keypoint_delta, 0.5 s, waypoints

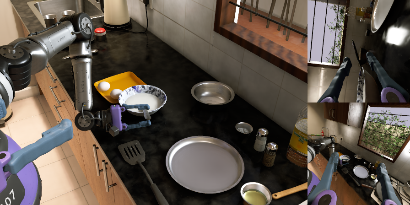R -172 276 342, 39 7 92, 92 2 -39, 100. L -33 700 892, 99 0 15, 6 92 -38, 42. Camera 781, 0 59 81, 100 1 0

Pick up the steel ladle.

R500500500 L499500502498462513503538481
